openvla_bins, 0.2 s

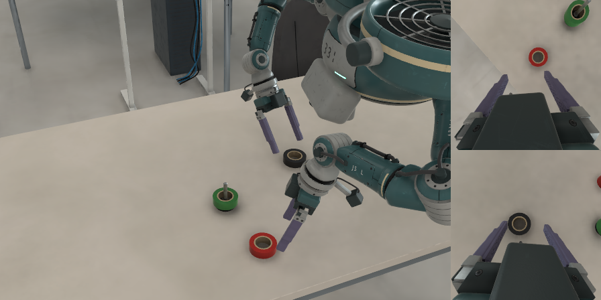R 164 -20 1447, 37 92 14, -76 39 -52, 80. L 124 163 1117, -30 71 63, 23 -59 78, 80. Camera 918, 0 -80 -60

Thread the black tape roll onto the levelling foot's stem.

134 125 133 129 122 125 255 128 128 128 128 128 128 255
